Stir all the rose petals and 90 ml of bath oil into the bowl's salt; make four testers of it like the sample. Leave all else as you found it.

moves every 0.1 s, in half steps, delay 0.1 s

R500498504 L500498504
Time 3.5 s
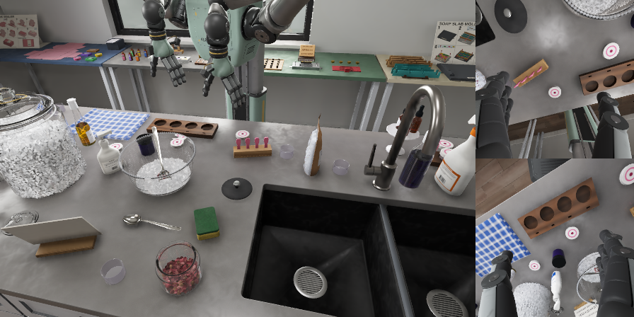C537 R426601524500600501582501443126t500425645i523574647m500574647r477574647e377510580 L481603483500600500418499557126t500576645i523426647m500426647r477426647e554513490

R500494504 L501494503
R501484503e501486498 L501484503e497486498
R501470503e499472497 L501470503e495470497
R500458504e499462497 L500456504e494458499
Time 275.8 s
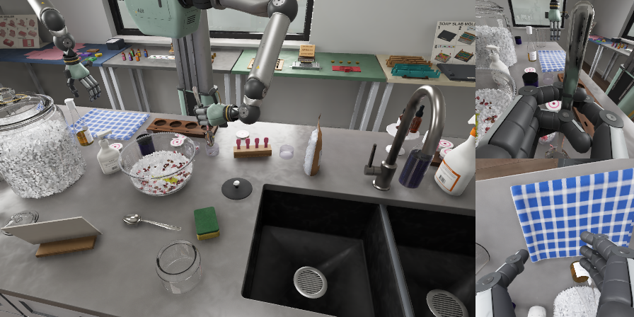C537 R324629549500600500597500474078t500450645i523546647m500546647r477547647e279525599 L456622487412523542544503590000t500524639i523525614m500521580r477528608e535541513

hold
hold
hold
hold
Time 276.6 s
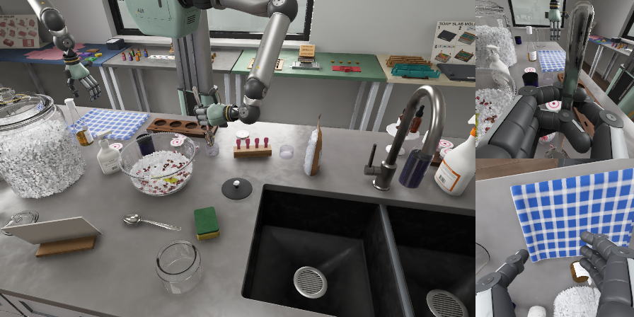C537 R324629549500600500597500474078t500450645i523546647m500546647r477547647e279525599 L456622487412523542544503590000t500524639i523525614m500521580r477528608e535541513

L501476503
L499460502
L498444503
L500424504501504498500
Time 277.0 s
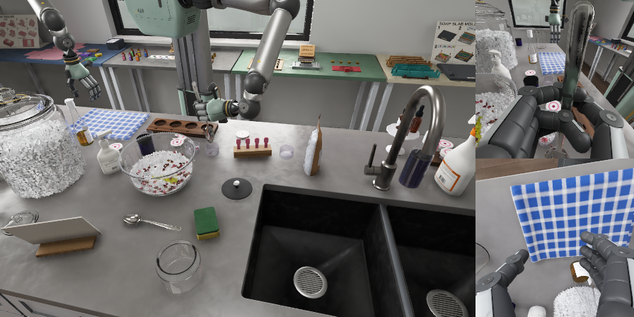C537 R324629549500600500597500474078t500450645i523546647m500546647r477547647e279525599 L456614486412523542544503590000t500524639i523525614m500521580r477528608e538538517

L500408507501510498500
L500398507498512499500
L495402501498514499500
L466436475500518500500
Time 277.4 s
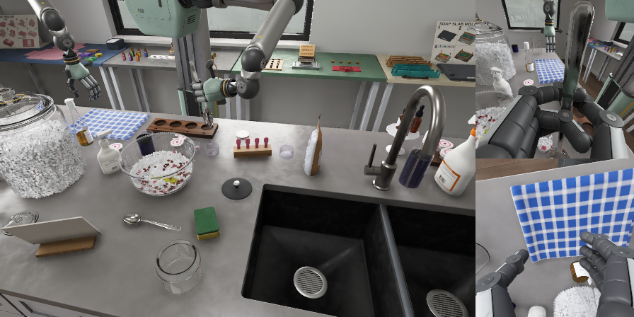C537 R324629549500600500597500474078t500450645i523546647m500546647r477547647e279525599 L456593487416525548550503586000t500524639i523525614m500521580r477528608e541535520

L433476445500520500500e425494398
L415494427500522500500
L415494423500522500500
L416496430500522500500
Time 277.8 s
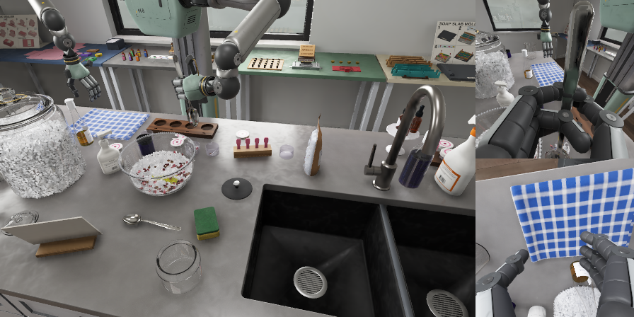C537 R324629549500600500597500474078t500450645i523546647m500546647r477547647e279525599 L440590472424524561563503577000t500524639i523525614m500521580r477528608e519532497

L419500436498520499500
L423526462498514499500
L429558491498510499500
L435578504499508502500
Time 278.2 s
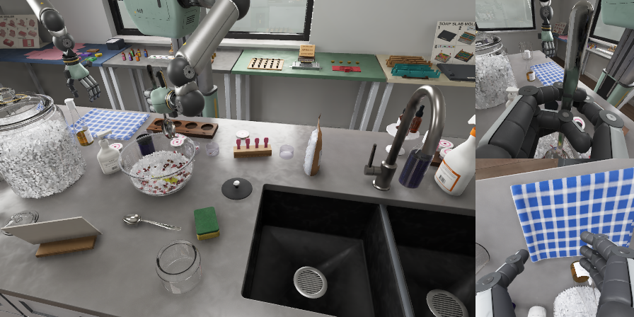C537 R323629550500600500597500474078t500450645i523546647m500546647r477547647e278525599 L423596463433525570573503569000t500524639i523525614m500521580r477528608e491532483

L439584506499506502500
L443586506500506500500
L450582506498504499500
L470580508
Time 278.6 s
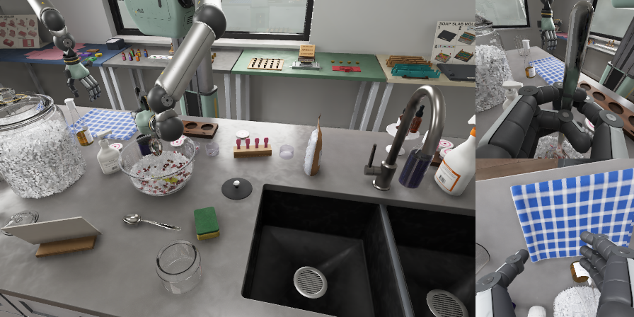C537 R323629549500600500597500474078t500450645i523546647m500546647r477547647e279525599 L411614463437525573576503565000t500524639i523525614m500521580r477528608e474546480

L492574507495500497500
L509556496486500492500
L518538485478500487500
L517528482473498482500
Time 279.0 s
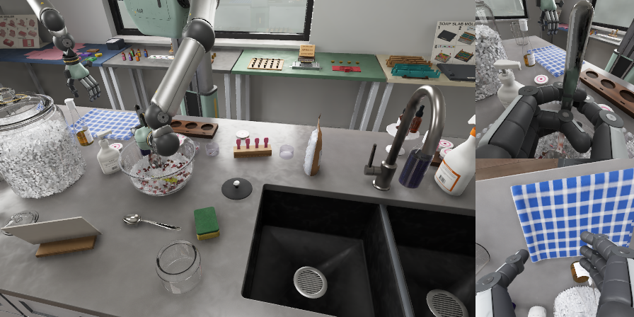C537 R323629550500600500597500474078t500450645i523546647m500546647r477547647e278525599 L411628461439535571577505564000t500524639i523525614m500521580r477528608e469551481

L514526485470500480500
L513526486468500479500
L511526490468500479500
L512526491468500479500
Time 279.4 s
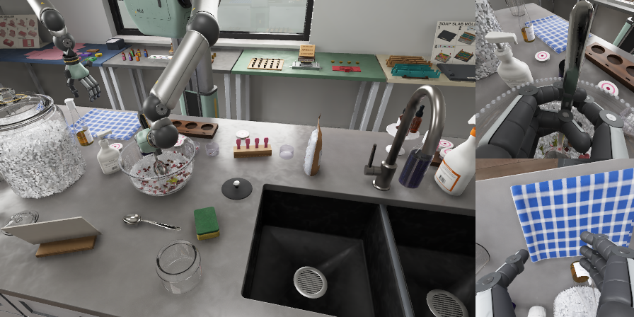C537 R323629549500600500597500474078t500450645i523546647m500546647r477547647e278525599 L413635457445558560577507563000t500524639i523525614m500521580r477528608e474546481

L512528488467502481500
L514530485467502481500e517480498
L514528485468500479500
L512520484468500479500
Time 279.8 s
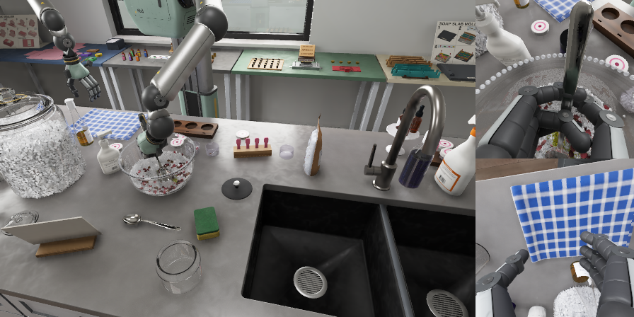C537 R324629549500600500597500474078t500450645i523546647m500546647r477547647e278525599 L416642454456578544579510561000t500524639i523525614m500521580r477528608e480542481

L512512484468500479500
L510498492467500481500
L506486497467500481500
L501474503468502479500
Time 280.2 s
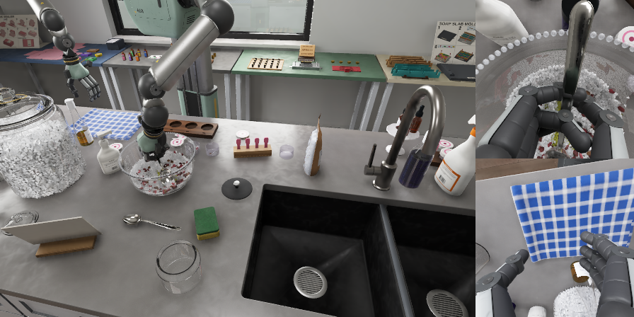C537 R323629549500600500597500474078t500450645i523546647m500546647r477547647e278525599 L418643450469592524580512558000t500524639i523525614m500521580r477528608e485537481

L496464511468502479500
L490450517467500481500
L490438522467500481500
L498434531470496480500e488450500
